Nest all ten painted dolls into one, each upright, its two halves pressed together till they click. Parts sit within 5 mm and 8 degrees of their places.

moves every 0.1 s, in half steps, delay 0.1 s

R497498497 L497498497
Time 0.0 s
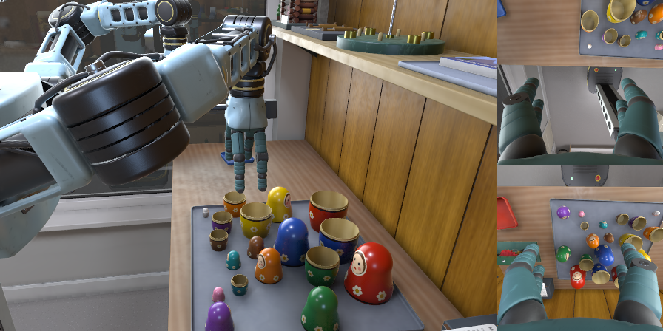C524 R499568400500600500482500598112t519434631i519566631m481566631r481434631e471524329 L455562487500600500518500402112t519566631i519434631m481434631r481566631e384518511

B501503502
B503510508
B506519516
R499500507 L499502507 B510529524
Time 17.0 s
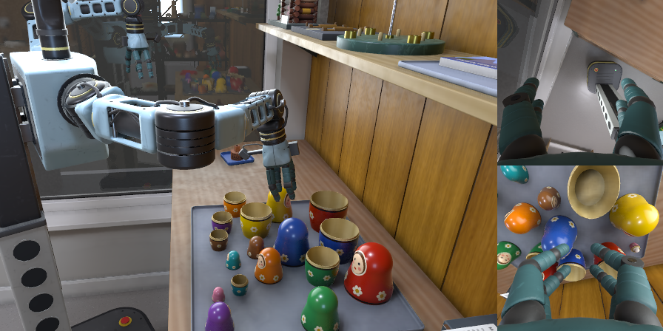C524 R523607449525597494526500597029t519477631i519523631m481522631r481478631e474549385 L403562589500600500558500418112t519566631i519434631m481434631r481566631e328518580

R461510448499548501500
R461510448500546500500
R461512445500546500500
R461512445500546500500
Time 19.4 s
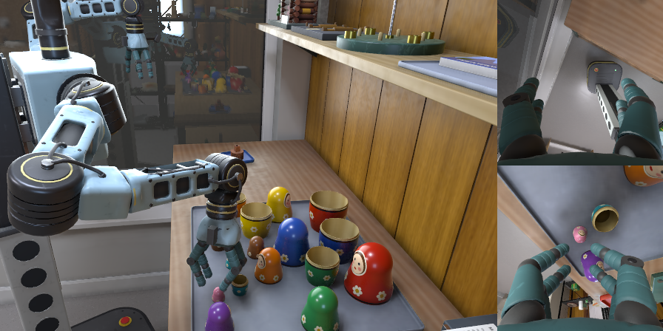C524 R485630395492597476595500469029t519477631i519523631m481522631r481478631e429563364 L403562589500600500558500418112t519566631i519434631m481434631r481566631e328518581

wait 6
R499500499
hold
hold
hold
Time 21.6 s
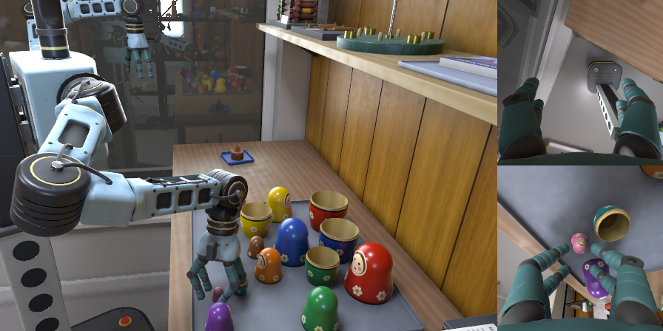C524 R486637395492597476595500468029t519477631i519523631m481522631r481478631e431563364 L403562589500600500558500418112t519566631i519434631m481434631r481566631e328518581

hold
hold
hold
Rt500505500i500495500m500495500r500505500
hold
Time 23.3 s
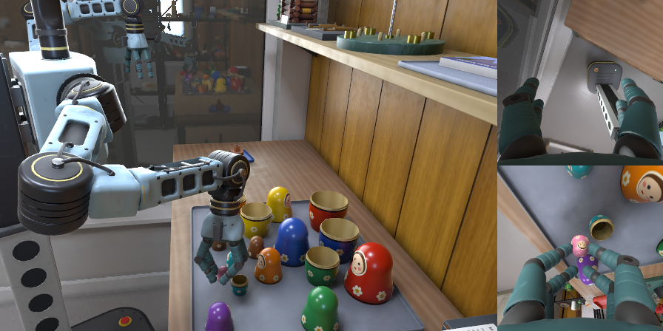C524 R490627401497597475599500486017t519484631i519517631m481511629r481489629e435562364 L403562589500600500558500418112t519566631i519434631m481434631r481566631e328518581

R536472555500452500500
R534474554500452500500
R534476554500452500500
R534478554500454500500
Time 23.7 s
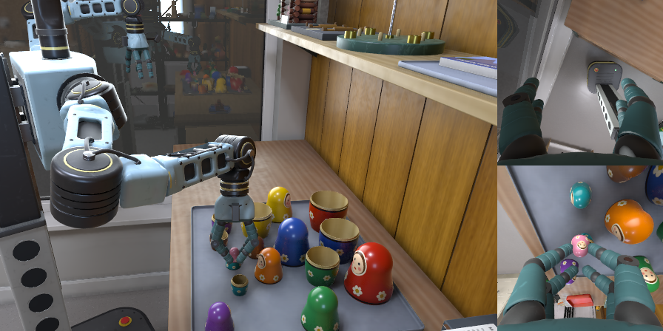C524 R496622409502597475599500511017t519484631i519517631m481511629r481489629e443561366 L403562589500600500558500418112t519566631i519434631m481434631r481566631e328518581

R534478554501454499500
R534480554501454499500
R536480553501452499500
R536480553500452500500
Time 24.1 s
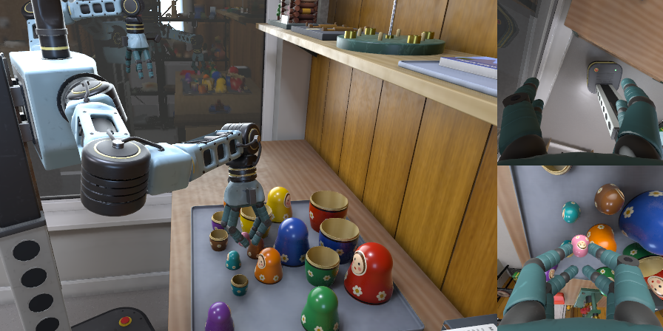C524 R503618420510597477591500542017t519484631i519517631m481511629r481489629e455557370 L403562589500600500558500418112t519566631i519434631m481434631r481566631e328518581

R536482553500452500500
R536482553500454500500
R534482554501454499500
R534482554501454499500
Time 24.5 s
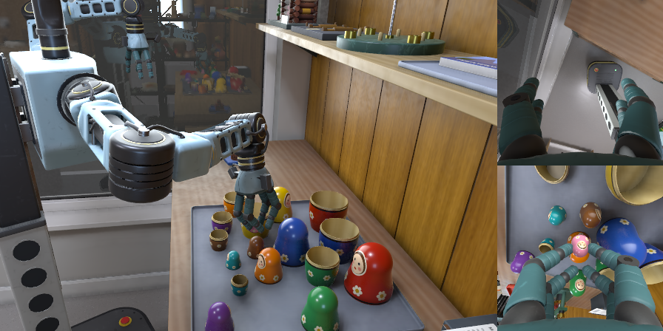C524 R509616429515597480577501563017t519484631i519517631m481511629r481489629e461555374 L403562589500600500558500418112t519566631i519434631m481434631r481566631e328518581

R533484553501452499500
R536484553501452499500
R536486553501452499500
R536486553500454500500
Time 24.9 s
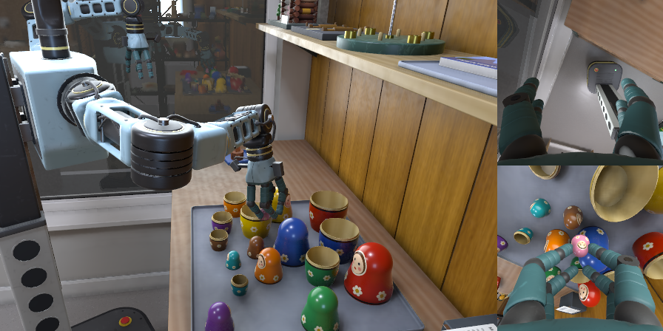C524 R517613439521597487553500585017t519484631i519517631m481511629r481489629e469552380 L403562589500600500558500418112t519566631i519434631m481434631r481566631e328518581

R536486553500454500500
R536486553501452499500
R536488553501452499500
R536488553501452499500e528484534
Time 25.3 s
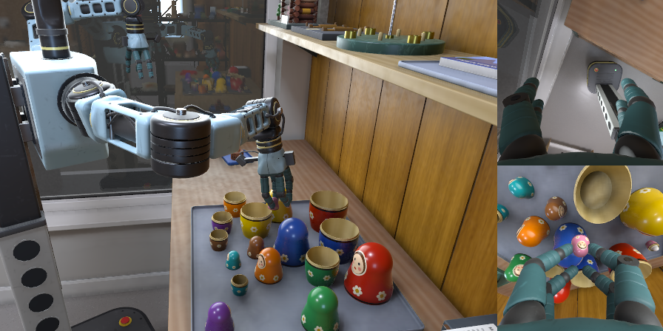C524 R524611449524597493526500596017t519484631i519517631m481511629r481489629e475550385 L403562589500600500558500418112t519566631i519434631m481434631r481566631e328518581

R536490553501454499500e528482537
R536490553501454499500
R536492553501454499500
R536492553501452499500
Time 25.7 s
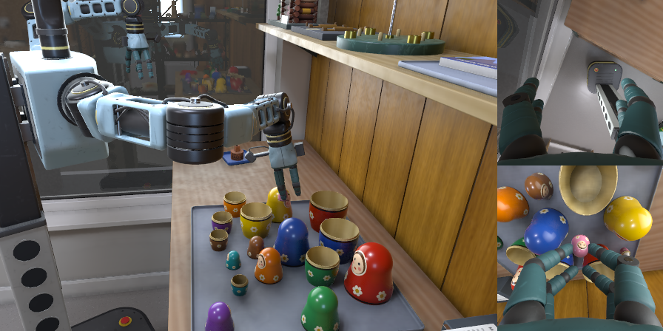C524 R531609459525597500498500600017t519484631i519517631m481511629r481489629e480548392 L403562589500600500558500418112t519566631i519434631m481434631r481566631e328518581

R536494553500452500500
R536496553500452500500
R536498553501454499500
R536500553501454499500
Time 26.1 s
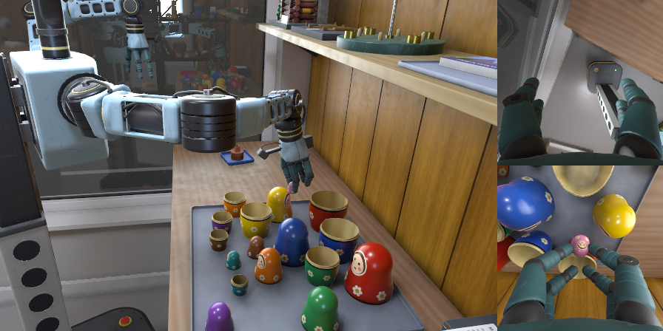C524 R537609468523597507470500595017t519484631i519517631m481511629r481489629e485546400 L403562589500600500558500418112t519566631i519434631m481434631r481566631e328518581

R536500553501452499500e522490550
R536502553501452499500
R536504553501452499500
R536508553500454497500
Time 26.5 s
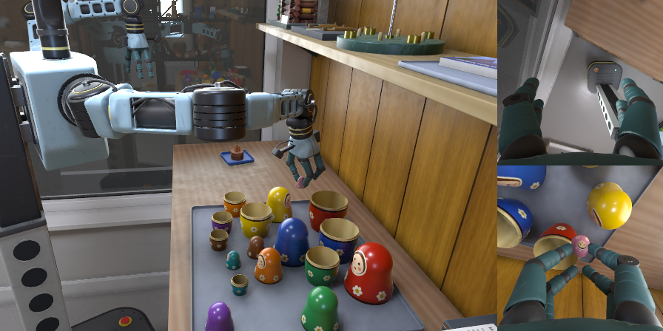C524 R544609478520597514443500582017t519484631i519517631m481511629r481489629e488545409 L403562589500600500558500418112t519566631i519434631m481434631r481566631e328518581

R537512554500454497500
R537518551501454499500
R536526553501452499500
R537538551501452499500
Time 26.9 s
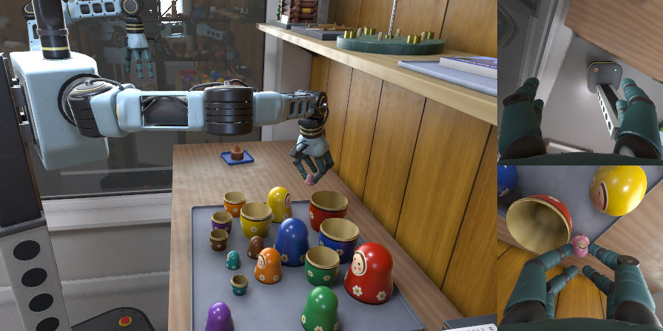C524 R551613487515597519422500563017t519484631i519517631m481511629r481489629e492548420 L403562589500600500558500418112t519566631i519434631m481434631r481566631e327518580

R534550548501456499500
R528564540501464499500
R519568529500474497500
R509560517500486497500
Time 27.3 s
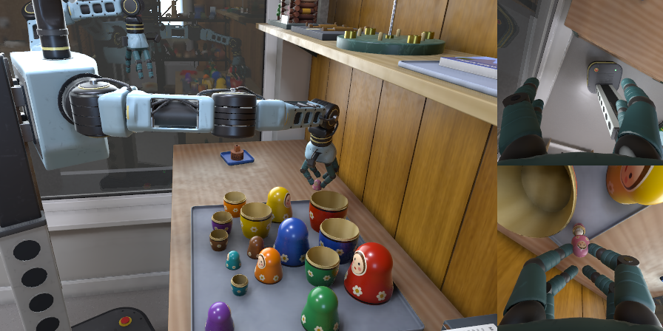C524 R556623495510597523410499543017t519484631i519517631m481511629r481489629e492555435 L403562589500600500558500418112t519566631i519434631m481434631r481566631e327518580

R503542506500494497500
hold
hold
R497500497500500500500
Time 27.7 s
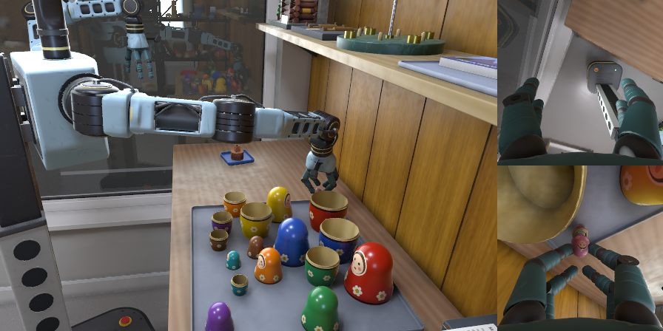C524 R557628496510597523409500541017t519484631i519517631m481511629r481489629e492558437 L403562589500600500558500418112t519566631i519434631m481434631r481566631e327518581

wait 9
R497498497
hold
hold
hold
R498512496
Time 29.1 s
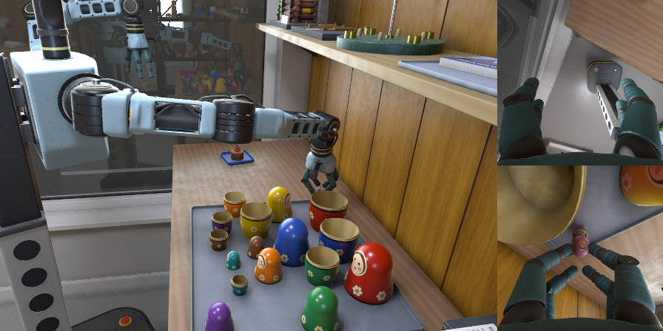C524 R557628496510597523409500541017t519484631i519517631m481511629r481489629e492558437 L403562589500600500558500418112t519566631i519434631m481434631r481566631e327518581

R498524496
R498528496
R499524499
R499520499
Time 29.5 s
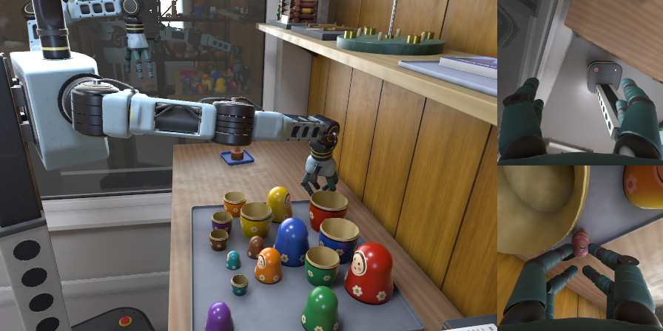C524 R557632496510597523409500541017t519484631i519517631m481511629r481489629e492561438 L403562589500600500558500418112t519566631i519434631m481434631r481566631e327518581

R497518497
hold
hold
hold
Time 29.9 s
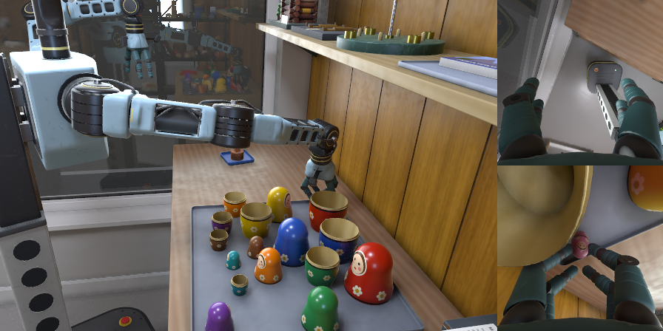C524 R557634496510597523409500541017t518484631i519517631m481511629r481489629e491562439 L403562589500600500558500418112t519566631i519434631m481434631r481566631e327518581

R499502499
R499498499
hold
R497498497
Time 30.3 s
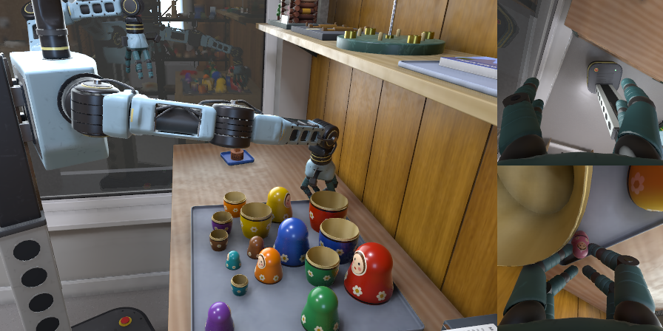C524 R557634496510597523409500541017t518484631i519517631m481511629r481489629e491562439 L403562589500600500558500418112t519566631i519434631m481434631r481566631e328518581

R497498497
R497496497
R499482499e501486501
R497464497
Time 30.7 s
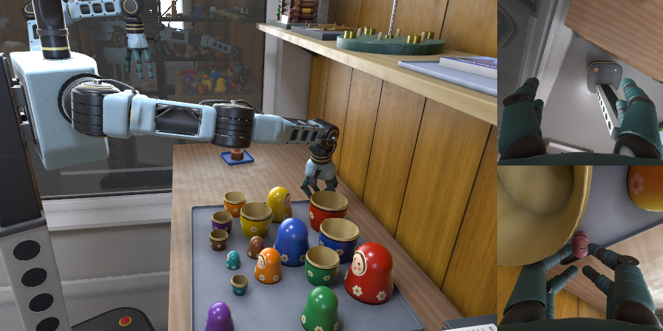C524 R557633496510597523409500541017t518484631i519517631m481511629r481489629e492561439 L403562589500600500558500418112t519566631i519434631m481434631r481566631e327518580

R496438496
R491418492
R477402478
R462398462
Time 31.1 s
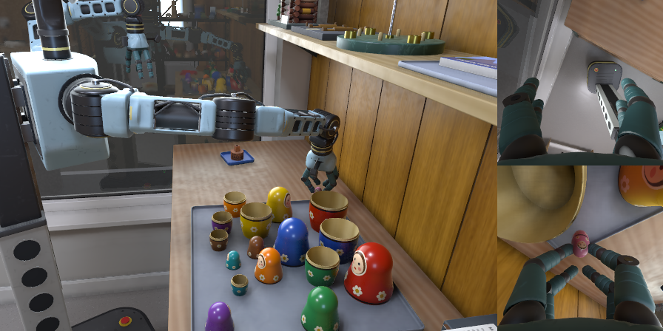C524 R556623495511597523409500541017t519484631i519517631m481511629r481489629e493554432 L403562589500600500558500418112t519566631i519434631m481434631r481566631e327518580

R443410438e491448393
R428428422
R418450409
R415470404
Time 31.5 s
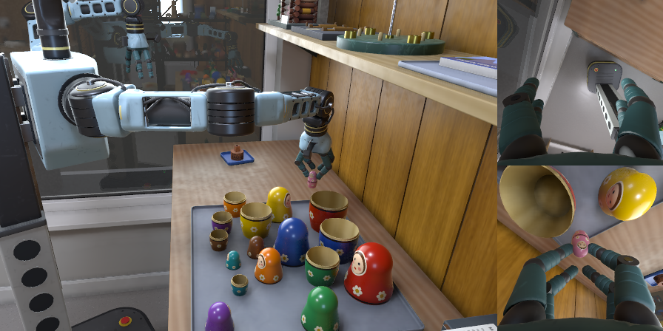C524 R547608485511597523409501541017t519484631i519517631m481511629r481489629e489546411 L403562589500600500558500418112t519566631i519434631m481434631r481566631e327518581

R415484401
R416494397
R419502394
R420510392
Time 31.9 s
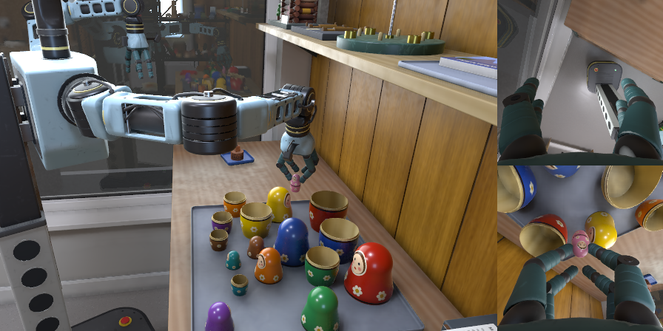C524 R532605468512597523409501541017t519484631i519517631m481511629r481489629e479549391 L403562589500600500558500418112t519566631i519434631m481434631r481566631e328518581

R424516391
R427520391
R431524389e400534426
R435526388e393538433
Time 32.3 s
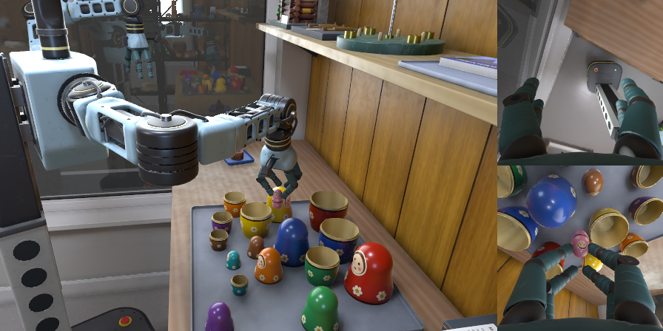C524 R519607449511597523409501541017t519484631i519517631m481511629r481489629e463554375 L403562589500600500558500418112t519566631i519434631m481434631r481566631e328518581

R438530388e389536443
R439534386e385530453
R444538384e383524462
R448540386e390518474
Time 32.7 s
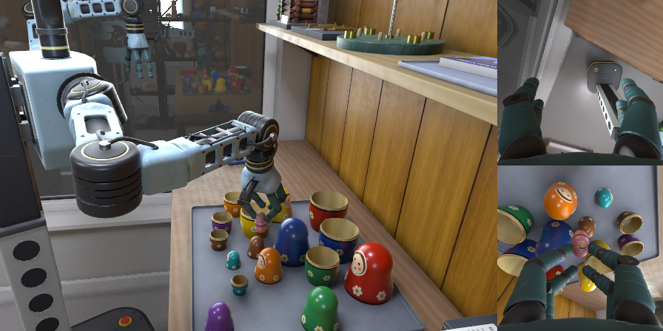C524 R509613429511597523409501541017t519484631i519517631m481511629r481489629e442560366 L403562589500600500558500418112t519566631i519434631m481434631r481566631e328518581

R454540397e403512484
R462540412e419508490
R474534434
R483528457
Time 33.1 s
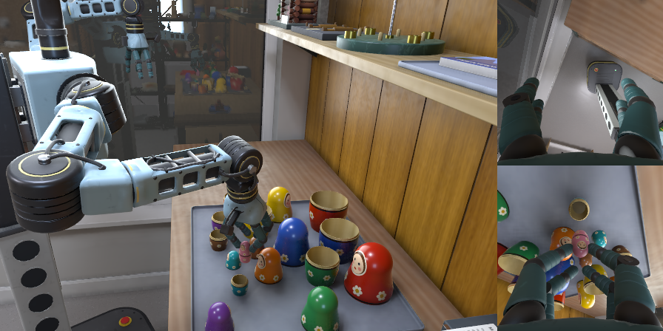C524 R501620412511597523409500541017t519484631i519517631m481511629r481489629e427562363 L403562588500600500558500418112t519566631i519434631m481434631r481566631e328518581

R491518478
hold
hold
hold
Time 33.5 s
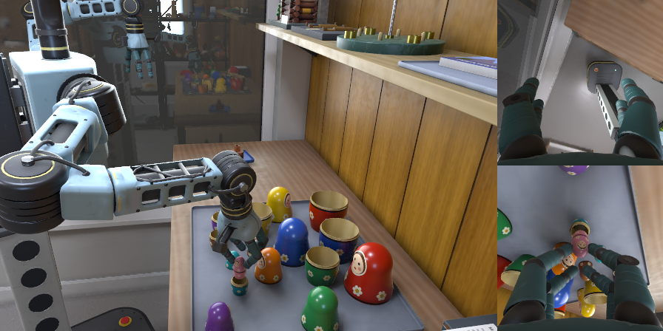C524 R500623408510597523409500541017t519484631i519517631m481511629r481489629e425562363 L403562589500600500558500418112t519566631i519434631m481434631r481566631e328518581

R499498499
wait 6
R499500501
hold
hold
hold
R500512500
R500526500
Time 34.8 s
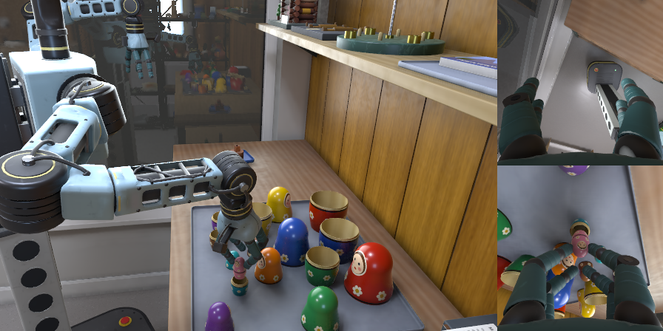C524 R500623408510597523409500541017t519484631i519517631m481511629r481489629e425562363 L403562589500600500558500418112t519566631i519434631m481434631r481566631e328518581

R500538500
R499542499
R499534499
R497524500e501508501
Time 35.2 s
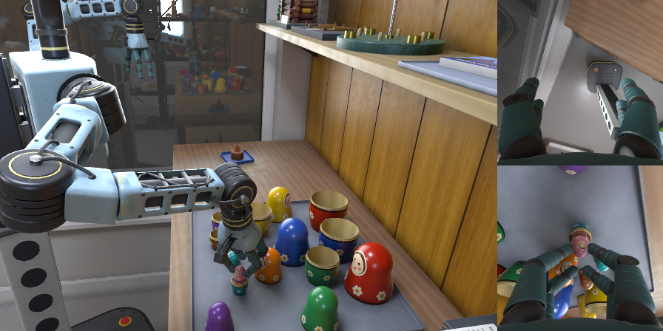C524 R500630408510597523409500541017t519484631i519517631m481511629r481489629e427561363 L403562589500600500558500418112t519566631i519434631m481434631r481566631e328518581

hold
hold
R499500499
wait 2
Rt500503499
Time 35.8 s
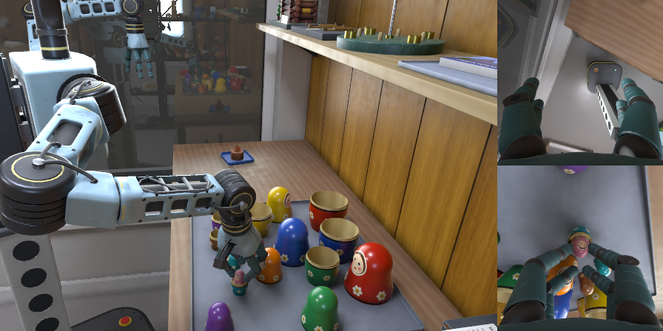C524 R500632408510597523409500541017t519484631i519517631m481511629r481489629e427562364 L403562589500600500558500418112t519566631i519434631m481434631r481566631e328518581

Rt500501500i500497499
Rt500499500i500501500
Rt500498500i500503500m500503500r500497500
Rt500496500i500505500m500505500r500495500
Rt500495500i500505500m500508501r500492501
